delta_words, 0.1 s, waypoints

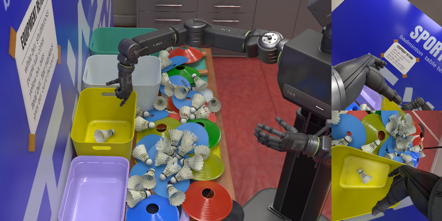R -167 1115 1469, -69 72 9, 56 61 -56, 60, tips 13 -10 103, 12 89 104, 5 37 63, -8 34 56, -18 33 50. L 325 877 1031, -67 -7 74, 71 24 66, 81, tips 13 10 103, 18 -89 104, 3 -89 105, -11 -90 102, -24 -88 86. Camera 1367, 2 63 78, 100 -3 0

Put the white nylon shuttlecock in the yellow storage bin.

R right 11 up 20 away 1 cw 1 open 1t500500500i500500500m500501498r500500500l500500499 L near 1 tipaway 0
